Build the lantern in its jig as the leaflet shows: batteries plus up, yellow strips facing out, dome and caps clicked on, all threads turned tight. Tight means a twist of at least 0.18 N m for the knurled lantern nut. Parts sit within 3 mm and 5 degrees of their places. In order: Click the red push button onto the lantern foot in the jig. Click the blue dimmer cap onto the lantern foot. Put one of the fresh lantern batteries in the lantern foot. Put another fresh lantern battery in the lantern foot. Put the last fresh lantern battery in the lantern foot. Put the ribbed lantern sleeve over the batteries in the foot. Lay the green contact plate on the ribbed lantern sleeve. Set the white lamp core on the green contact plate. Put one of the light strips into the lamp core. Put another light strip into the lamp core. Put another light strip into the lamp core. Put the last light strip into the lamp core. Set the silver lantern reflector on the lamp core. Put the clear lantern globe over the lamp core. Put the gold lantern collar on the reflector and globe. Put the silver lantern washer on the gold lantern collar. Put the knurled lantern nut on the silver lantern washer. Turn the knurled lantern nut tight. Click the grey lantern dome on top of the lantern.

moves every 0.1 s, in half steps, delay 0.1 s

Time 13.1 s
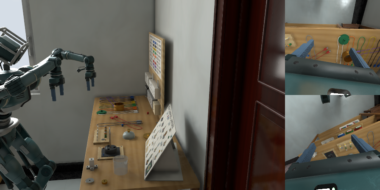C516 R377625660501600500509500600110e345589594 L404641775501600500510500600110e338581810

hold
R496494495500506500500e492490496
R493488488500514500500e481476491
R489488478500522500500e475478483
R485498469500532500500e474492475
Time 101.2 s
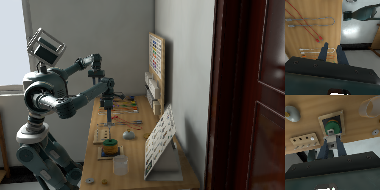C516 R458649627501600501512501401024e414609566 L421633747500600500401500514026e382600807

R499518498
R500532500
R500540500
R500540500500502500500
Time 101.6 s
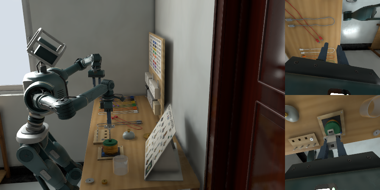C516 R458655627501600500512500401024e414611565 L421633747500600500401500514026e382600807

R500532500
R500524500
R500514500
hold
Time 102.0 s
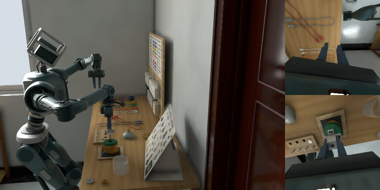C516 R458661627501600501511500401024e413613565 L421633747500600500401500514026e382600807

hold
hold
R500520500
R500544500
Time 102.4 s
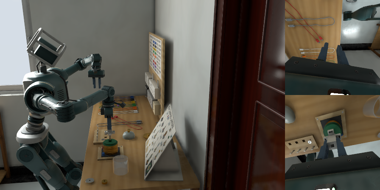C516 R458662627501600501511500401024e413614565 L421633747500600500401500514026e382600807

R499552498
R500548500
R500536500
R500522500
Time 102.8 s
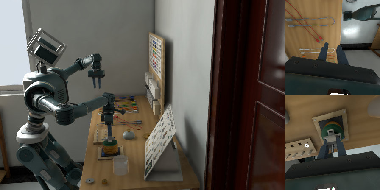C516 R458673626501600501512500401024e413617565 L421633747500600500401500514026e382600807

hold
R500502500
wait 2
R500500500500500500510
hold
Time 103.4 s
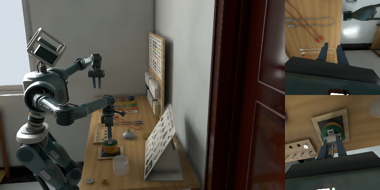C516 R458674626501600500512500401024e413618565 L421633747500600500401500514026e382600807

hold
hold
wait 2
R500478500
R500452500e502478499
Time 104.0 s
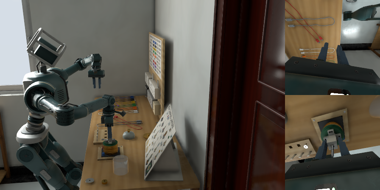C516 R457673626501600500512500401034e413617565 L421633747500600500401500514026e382600807

R500430500e501470502
R500418500500500500491e501468502
R498408501
R497402502
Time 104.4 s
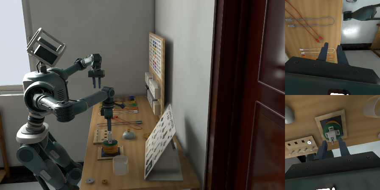C516 R457654626501600501511500401025e413610565 L421633747500600500401500514026e382600807

R493402510
R485410523
R468444544
R455484563
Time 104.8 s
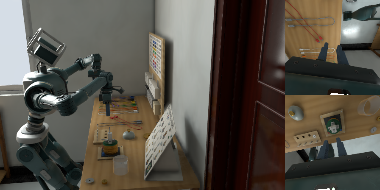C516 R455637630501600501511501401025e416604569 L421633747500600500401500514026e382600807

R449524570
R450552567
R453566562
R457570559501498502500
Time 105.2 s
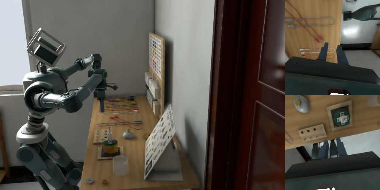C516 R444644645501600500511500401025e422605575 L421633747500600500401500514026e382600807

R460574554e526520528
R464578549e525524531
R469584543e524530532
R473590535
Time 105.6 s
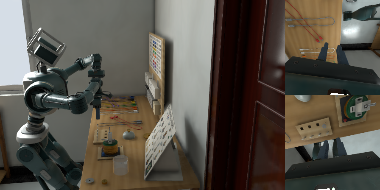C516 R435660656500600500512500401025e428611582 L421633747500600500401500514026e382601807

R481592524
R487590517
R494574509
R498552504
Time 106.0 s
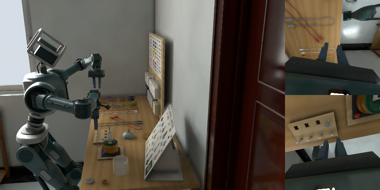C516 R431682661500600501512501401025e430621586 L421633747500600500401500514026e382601807

R500526500
hold
hold
R500518500 Le498490501
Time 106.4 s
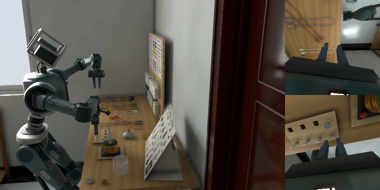C516 R431685662500600501512501401025e430623586 L421633747500600500401500514026e382601807

R500534500
R500534500
R500524500
R500510500
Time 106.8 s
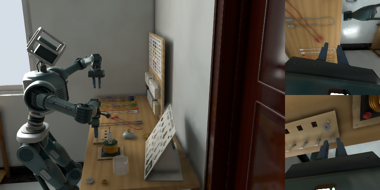C516 R431691662500600501512501401025e430625586 L421633747500600500401500514026e382600807

hold
hold
R500500500500500500483
hold
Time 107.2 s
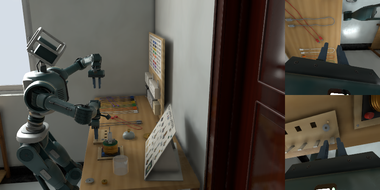C516 R431692661500600501512501401022e430625586 L421633747500600500401500514026e382600807

hold
hold
hold
hold
R500500500500500500496
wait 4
R500480500
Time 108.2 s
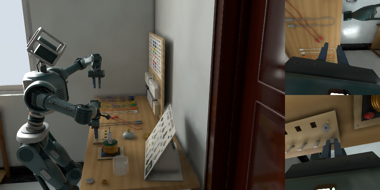C516 R431692661500600501512501401011e430625586 L421633747500600500401500514026e382600807

R501462494
R510454470
R520452446
R525452427
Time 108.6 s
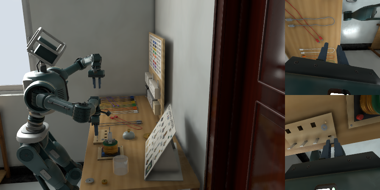C516 R434681653501600501512501401011e426620580 L421633747500600500401500514026e382600807

R530454416
R532456415
R533456413
R537460416
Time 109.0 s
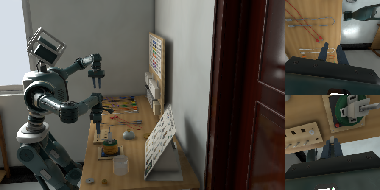C516 R440673637501600501512501401011e414615565 L421633747500600500401500514026e382600807

R541466425e458482466 Le500500500
R544484452
R541502482
R526508495
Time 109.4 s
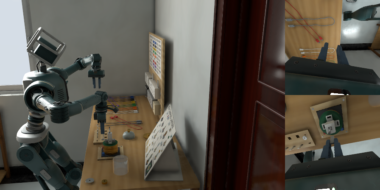C516 R450669626500600501512501401011e409613561 L421633747500600500401500514026e382600807

hold
hold
hold
R501500502
